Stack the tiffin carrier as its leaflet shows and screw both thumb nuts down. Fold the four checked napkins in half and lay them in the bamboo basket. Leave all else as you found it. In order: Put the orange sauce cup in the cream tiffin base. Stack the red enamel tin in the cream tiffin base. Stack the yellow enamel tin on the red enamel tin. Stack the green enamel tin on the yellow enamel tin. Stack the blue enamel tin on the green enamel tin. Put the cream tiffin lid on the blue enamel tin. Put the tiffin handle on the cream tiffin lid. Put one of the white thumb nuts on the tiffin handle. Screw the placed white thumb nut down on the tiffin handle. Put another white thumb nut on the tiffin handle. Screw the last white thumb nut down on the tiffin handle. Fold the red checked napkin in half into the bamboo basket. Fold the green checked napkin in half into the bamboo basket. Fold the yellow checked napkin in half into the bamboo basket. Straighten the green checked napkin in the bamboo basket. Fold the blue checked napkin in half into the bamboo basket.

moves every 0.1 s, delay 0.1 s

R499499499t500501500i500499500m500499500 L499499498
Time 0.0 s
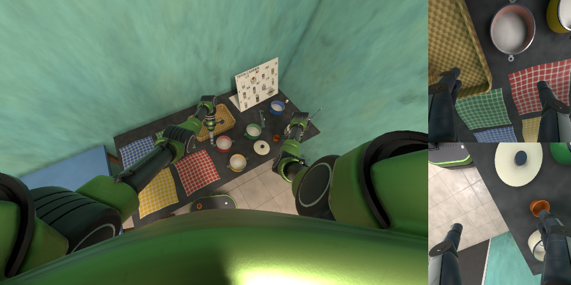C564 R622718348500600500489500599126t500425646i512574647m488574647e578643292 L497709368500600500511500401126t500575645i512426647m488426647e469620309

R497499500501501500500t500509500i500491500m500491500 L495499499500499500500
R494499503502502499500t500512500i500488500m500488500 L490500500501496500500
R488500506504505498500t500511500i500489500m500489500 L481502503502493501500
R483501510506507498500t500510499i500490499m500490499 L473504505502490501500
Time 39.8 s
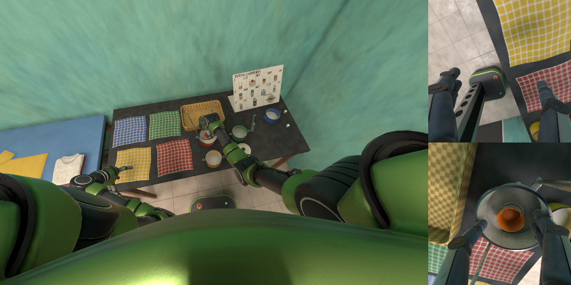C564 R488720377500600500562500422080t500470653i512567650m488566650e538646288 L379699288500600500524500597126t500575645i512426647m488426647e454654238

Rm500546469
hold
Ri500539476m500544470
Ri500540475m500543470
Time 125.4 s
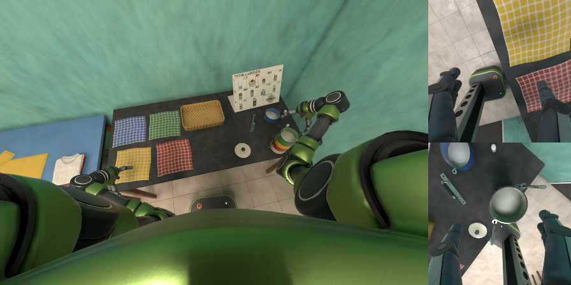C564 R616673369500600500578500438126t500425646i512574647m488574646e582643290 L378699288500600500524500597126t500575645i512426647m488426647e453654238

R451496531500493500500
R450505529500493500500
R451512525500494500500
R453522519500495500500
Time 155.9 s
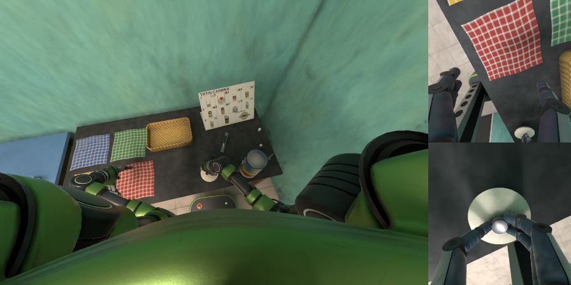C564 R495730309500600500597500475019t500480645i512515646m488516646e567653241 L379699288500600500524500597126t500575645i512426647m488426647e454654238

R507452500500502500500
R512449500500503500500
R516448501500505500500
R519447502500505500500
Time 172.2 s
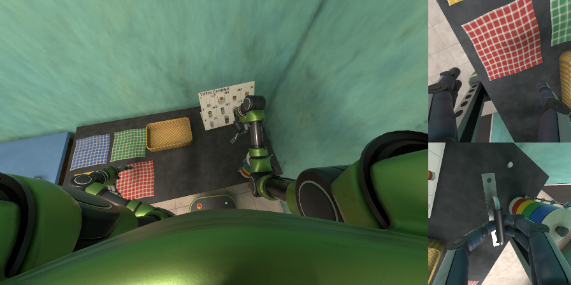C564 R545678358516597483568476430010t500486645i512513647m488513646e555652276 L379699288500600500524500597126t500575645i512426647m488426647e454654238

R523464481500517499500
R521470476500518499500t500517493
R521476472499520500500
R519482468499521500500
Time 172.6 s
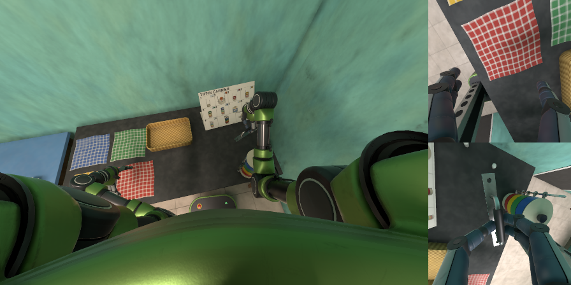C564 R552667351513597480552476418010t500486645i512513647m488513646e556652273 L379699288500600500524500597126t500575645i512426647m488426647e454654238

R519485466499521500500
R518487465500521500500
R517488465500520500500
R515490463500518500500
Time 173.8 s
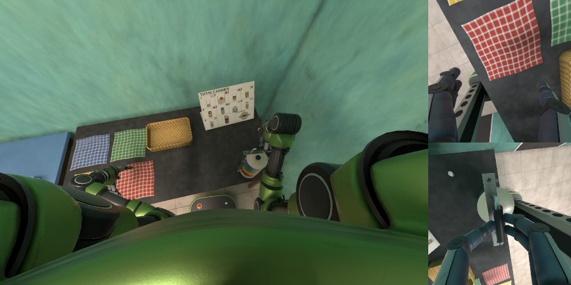C564 R563662320503597476514476404010t500486645i512513647m488513646e556654248 L379699288500600500524500597126t500575645i512426647m488426647e453654238

R502502487i500483492
hold
hold
hold
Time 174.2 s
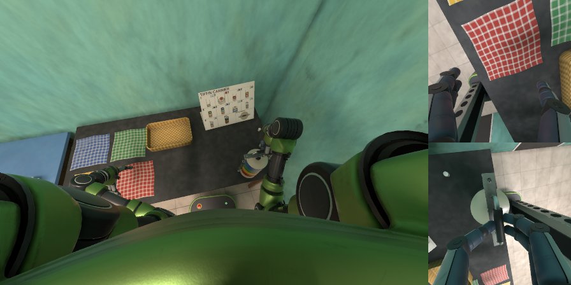C564 R564662317503597476514476404010t500486645i512513647m488513646e556654244 L379699288500600500524500597126t500575645i512426647m488426647e453654238

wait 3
R500500498
R500501498
R500503498
R500504498
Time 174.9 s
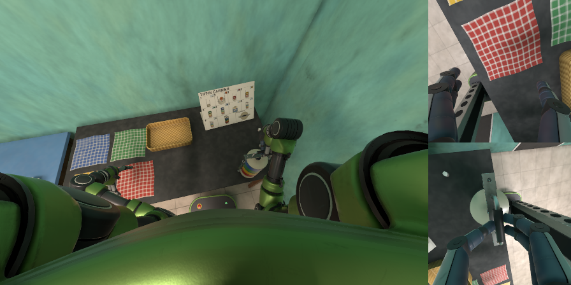C564 R563662317503597476514476404010t500486645i512513647m488513646e555654244 L379699288500600500524500597126t500575645i512426647m488426647e453654238

R500505499
R501505499
R501506499
R501506499
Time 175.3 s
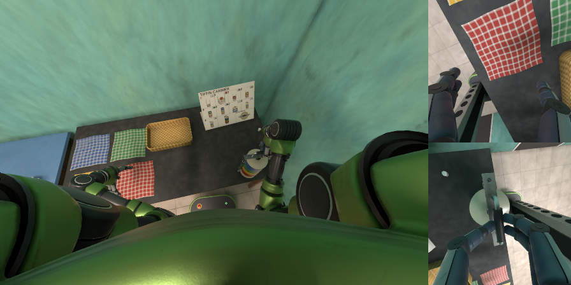C564 R563664317504597476514476404010t500486645i512513647m488513646e555654242 L379699288500600500524500597126t500575645i512426647m488426647e453654238

R500505499
R500505499
R500505498
R500505499
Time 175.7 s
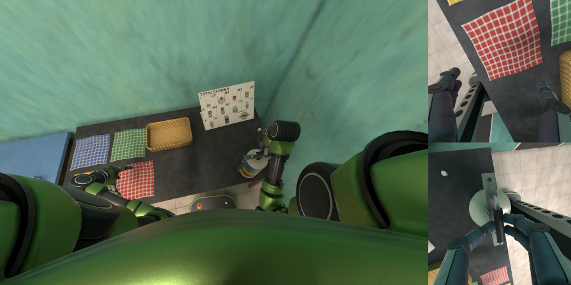C564 R563666317503597476514476404010t500486645i512513647m488513646e555654241 L379699288500600500524500597126t500575645i512426647m488426647e453654238

R501505499
R501506499
hold
hold
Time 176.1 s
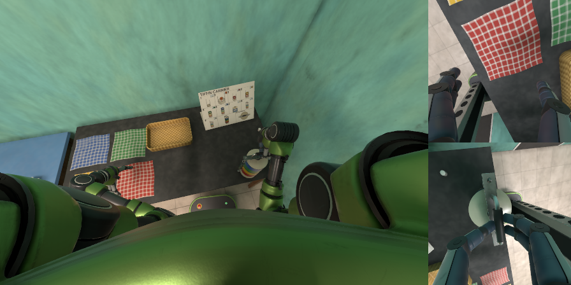C564 R564668317503597476514476404010t500486645i512513647m488513646e555653240 L379699288500600500524500597126t500575645i512426647m488426647e453654238

R500501499
R500500499
hold
hold
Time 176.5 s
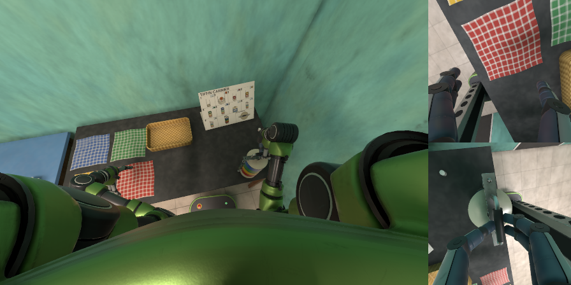C564 R563669317504597476514476404010t500486645i512513647m488513646e555653239 L379699288500600500524500597126t500575645i512426647m488426647e453654238

R501500499
R501501499
R500502499
R500503499
R500503499
R501503499
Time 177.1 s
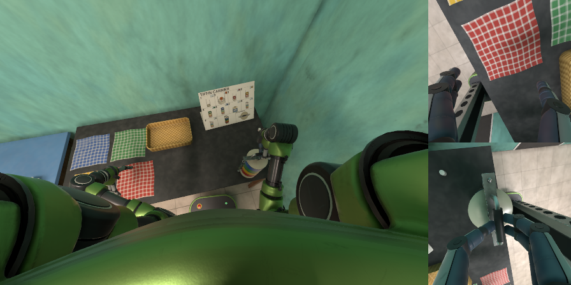C564 R563670317503597476514476404010t500486645i512513647m488513646e555653239 L379699288500600500524500597126t500575645i512426647m488426647e453654238

R501503499
R500503499
R500503499
R500503499
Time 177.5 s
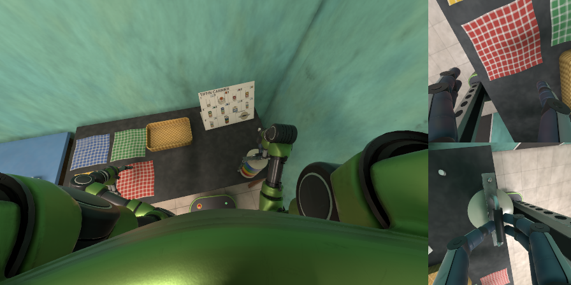C564 R563671317504597476514476404010t500486645i512512646m488513646e555653238 L379699288500600500524500597126t500575645i512426647m488426647e453654238

R501504499
R501499499
hold
hold
hold
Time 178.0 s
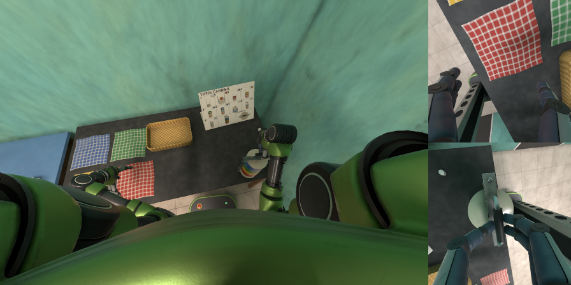C564 R564671317504597476514476404010t500486645i512512646m488513646e555653238 L379699288500600500524500597126t500575645i512426647m488426647e453654238

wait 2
R500500499t500515494i500487495m500487495
Rt500509498i500493498m500494499
Rt500489505i500512504m500517506
Rt500467507i500539506m500535506
Rt500450502i500555500m500553500
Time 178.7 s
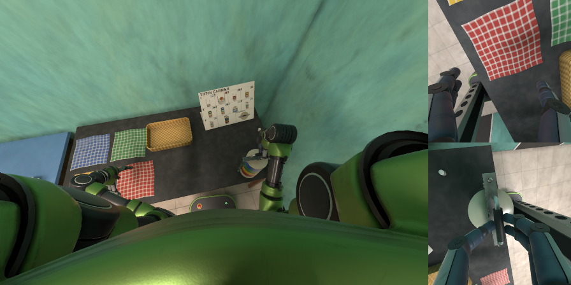C564 R563671317504597476514476404021t500481648i512518649m488520650e555653238 L379699288500600500524500597126t500575645i512426647m488426647e453654239

Rt500458498i500546497m500544496
Rt500470494i500527495m500528495
Rt500484495i500513496m500514496
Rt500491497
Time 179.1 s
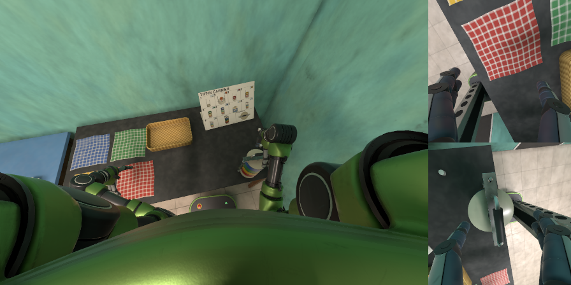C564 R563671317504597476514476404122t500431648i512570648m488570648e555653238 L379699288500600500524500597126t500575645i512426647m488426647e453654238

hold
R501495499e500495500 L500495499e500496500
R501488499e500488500 L500488499e500489500
R501482499e500482499 L500482499e500482500
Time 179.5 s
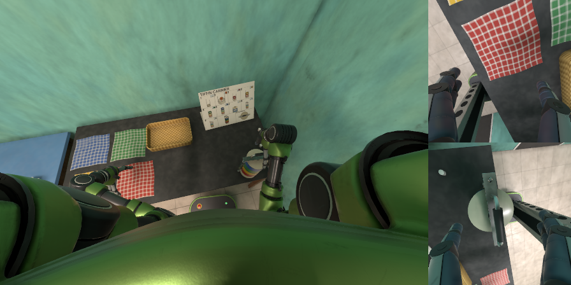C564 R564671317504597476514476404126t500425646i512574647m488574647e555653238 L379699288500600500524500597126t500575645i512426647m488426647e453654238

R500481499e500481499 L501481499e500481500
R500487498e500486499 L501486499e500486500
L501493499
hold
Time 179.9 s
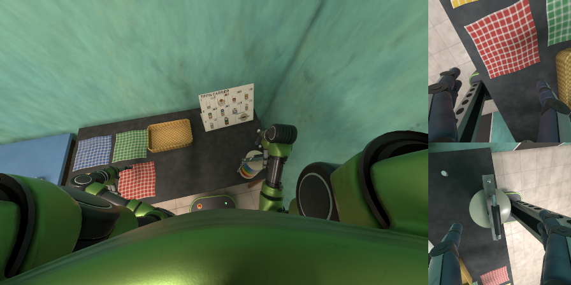C564 R563671317504597476514476404126t500425646i512574647m488574647e555653238 L379699288500600500524500597126t500575645i512426647m488426647e453654238

hold
R501495500t500503500i500497500m500497500
R501490500t500511500i500489500m500489500
R502485502t500511500i500488500m500489500
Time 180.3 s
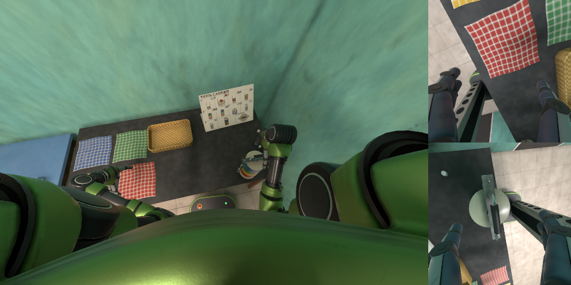C564 R564670317504597476514476404126t500427646i512572647m488572647e555653239 L379699288500600500524500597126t500575645i512426647m488426647e453654238

R504484505501499500500t500511499i500489499m500490499
R509488515503496501500t500510499i500489499m500490499
R514493525504492501500t500511500i500489500m500489500
R520498535506489502500t500512500i500487500m500488500
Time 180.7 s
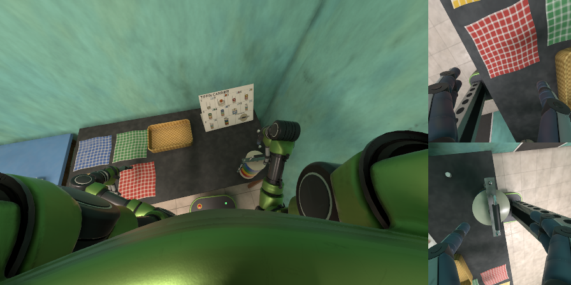C564 R565666320504597478516478404098t500442645i512556646m488557646e555654245 L379699288500600500524500597126t500575645i512426647m488426647e454654239

R524500542507487502500t500512500i500487500m500488500
R526504546508486502500t500512500i500488500m500488500
R526508545509485502500t500512500i500488500m500488500
R525516541508483502500t500512500i500488500m500488500
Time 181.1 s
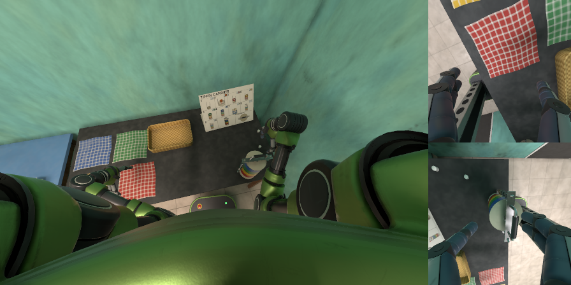C564 R572667334504599485530485406069t500456646i512541646m488543647e557654256 L379699288500600500524500597126t500575645i512426647m488426647e453654238

R524524536506482503500t500512500i500488500m500488500
R523532532505481503500t500501500i500499500m500499500
R523536530504481503500t500506499i500495500m500495500
R522538529504480502500t500504500
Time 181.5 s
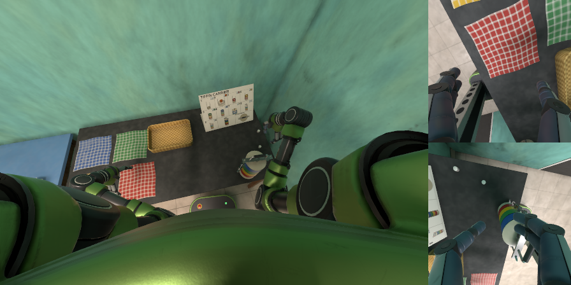C564 R580675347503600492549492413050t500466646i512532646m488533647e560654263 L379699288500600500524500597126t500575645i512426647m488426647e453654238

R522539529504480502500t500505500m500495500
R521540528505480502500
R520541527505481502500t500510497i500492498m500492498
R517543522504484502500t500503500i500498500m500498500
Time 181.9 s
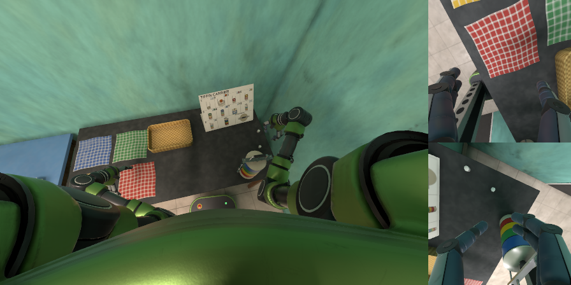C564 R587688356502600497568497427040t500471645i512528646m488529647e564653270 L379699288500600500524500597126t500575645i512426647m488426647e453654238

R513546517503487502500t500499500i500501500
R509551511502490501500i500503501
R504555506501493500500t500497501
R502557503501495500500
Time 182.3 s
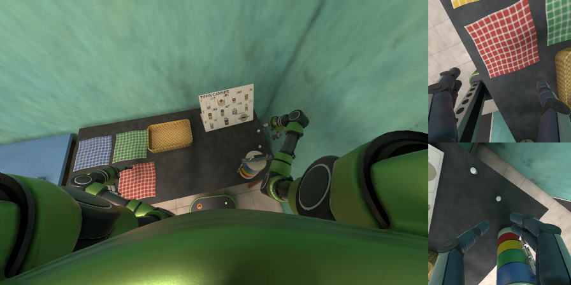C564 R591704362500600500578500438037t500473645i512526646m488526647e567651274 L379699288500600500524500597126t500575645i512426647m488426647e453654238

R500557501500496500500
R500557500501496500500
R500555500501496499500
R500551500
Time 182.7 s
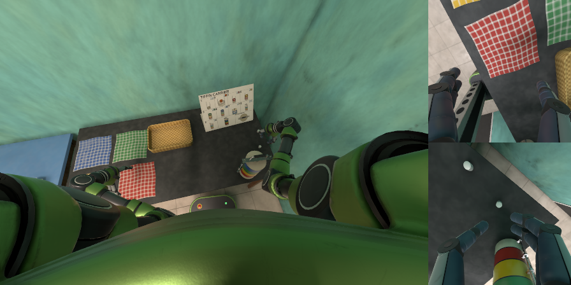C564 R591723363499600500581500442038t500472646i512527647m488527647e569650278 L379699288500600500524500597126t500575645i512426647m488426647e453654238

R500546499
R500538499
R499532498
R500524499
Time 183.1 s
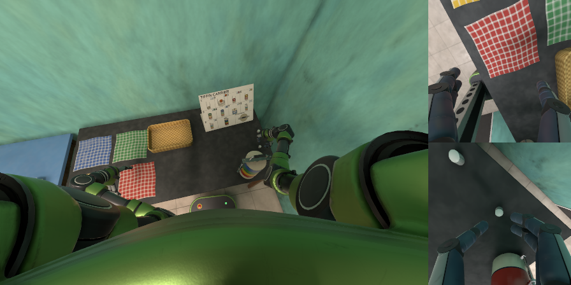C564 R591738363500600500582500443038t500472646i512527647m488527647e571649282 L379699288500600500524500597126t500575645i512426647m488426647e453654238

R500518499500500500500
R500510499
R500505499
hold
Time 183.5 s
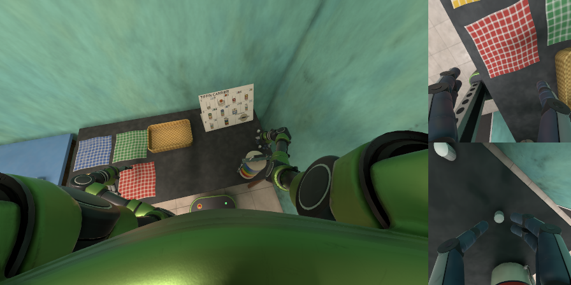C564 R591744363500600500582500443038t500472646i512527647m488527647e572647285 L379699288500600500524500597126t500575645i512426647m488426647e453654238

hold
hold
R500501499t500503500i500497500m500497500
R500504499t500505498i500497499m500497499
R499508500t500503500i500498500m500498500
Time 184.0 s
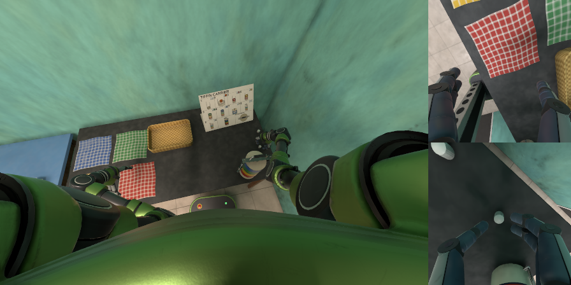C564 R591745363500600500582500443036t500473646i512526646m488525647e573647285 L379699288500600500524500597126t500575645i512426647m488426647e453654238

R499510500t500505499i500497499m500496499
R499512500t500499500i500501500m500501500
R500513499t500499500i500500501m500500501
R500511499t500498501m500501501
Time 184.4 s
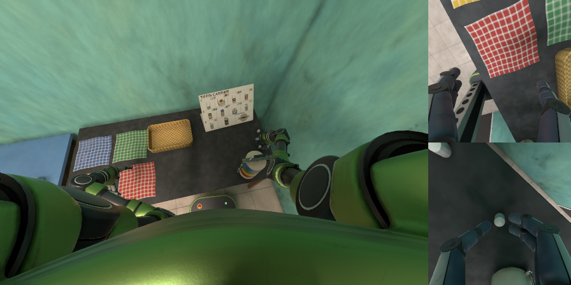C564 R591748364500600500582500443031t500476645i512524646m488523646e574646288 L379699288500600500524500597126t500575645i512426647m488426647e453654238

R500508499
R499505499
hold
hold
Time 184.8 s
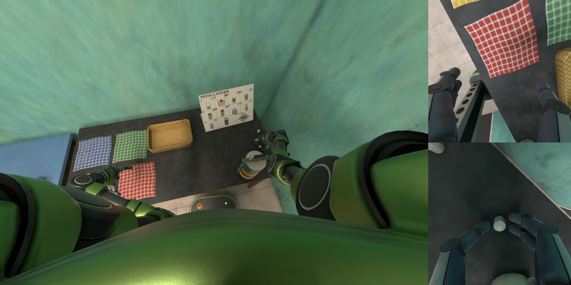C564 R591751363500600500582500443033t500475646i512524647m488524647e575645291 L379699288500600500524500597126t500575645i512426647m488426647e453654238

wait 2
Rt500506500i500494500m500494500
hold
Rt500506500i500494500m500494500
Rt500506500i500494500m500494500
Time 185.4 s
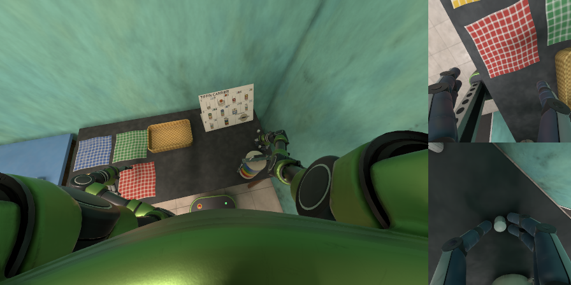C564 R591751364500600500582500443023t500480646i512520647m488519647e575645291 L379699288500600500524500597126t500575645i512426647m488426647e453654238

Rt500506500i500494500m500494500
Rt500506500i500494500m500494500
Rt500503500i500494500m500494500
Rt500503499i500497499m500497499
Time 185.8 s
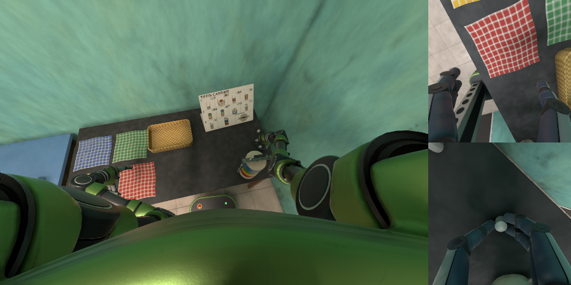C564 R591751364500600500582500443013t500485646i512514648m488514647e575645291 L379699288500600500524500597126t500575645i512426647m488426647e453654238

Rt500508496i500494497m500495497
Rt500512495i500492496m500492496
Rt500512495
Ri500492497m500491497
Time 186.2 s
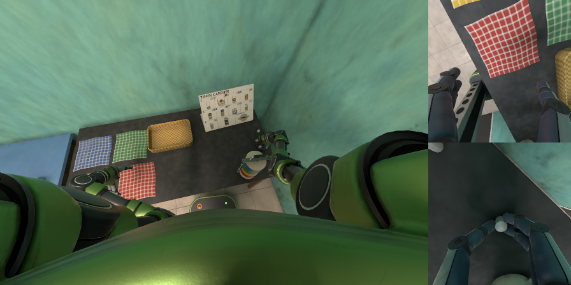C564 R591751364500600500582500443010t500487645i512513647m488514647e575645291 L379699288500600500524500597126t500575645i512426647m488426647e453654238

Ri500492497
hold
Rm500490496
hold
R500499499
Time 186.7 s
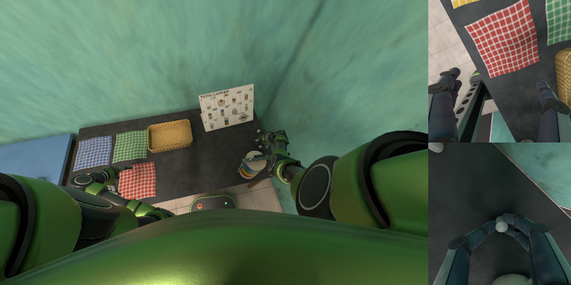C564 R591751364500600500582500443009t500487645i512513647m488513647e575645291 L379699288500600500524500597126t500575645i512426647m488426647e453654238

R500496499
R500492499
R500486499
R500482499
